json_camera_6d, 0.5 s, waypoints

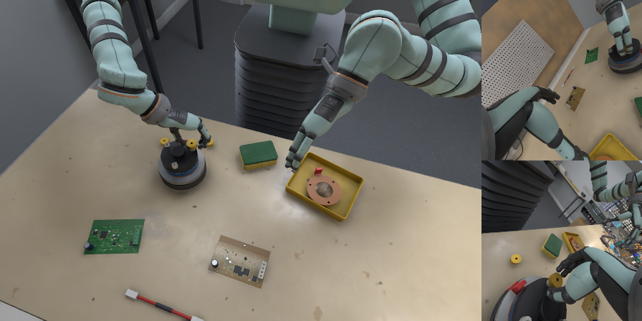R -117 -43 623, -1 57 82, 100 2 1, 30, tips 12 18 104, 18 61 106, 3 60 105. L 127 -25 507, -2 58 82, 63 -62 46, 81, tips 13 16 100, 18 -95 101, 3 -95 102. Base. Camera 1353, 2 -57 -82
{"right": {"position": [-0.117, -0.043, 0.623], "rotation": [0.009, -0.821, 0.571, 1.000, 0.015, 0.006], "gripper": 0.030, "thumb": [0.012, 0.018, 0.104], "index": [0.018, 0.061, 0.106], "middle": [0.003, 0.060, 0.105]}, "left": {"position": [0.127, -0.025, 0.507], "rotation": [-0.774, -0.527, 0.350, 0.632, -0.625, 0.458], "gripper": 0.081, "thumb": [0.013, 0.016, 0.100], "index": [0.018, -0.095, 0.101], "middle": [0.003, -0.095, 0.102]}, "base": [0.000, 0.000, 0.000]}

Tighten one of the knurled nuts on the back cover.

{"right": {"position": [-0.117, -0.044, 0.624], "rotation": [0.013, -0.822, 0.569, 1.000, 0.021, 0.008], "gripper": 0.019, "thumb": [0.012, 0.023, 0.104], "index": [0.018, 0.055, 0.106], "middle": [0.003, 0.055, 0.105]}, "left": {"position": [0.126, -0.026, 0.507], "rotation": [-0.774, -0.526, 0.351, 0.632, -0.625, 0.458], "gripper": 0.080, "thumb": [0.013, 0.016, 0.100], "index": [0.018, -0.096, 0.100], "middle": [0.003, -0.095, 0.102]}, "base": [0.000, 0.000, 0.001]}
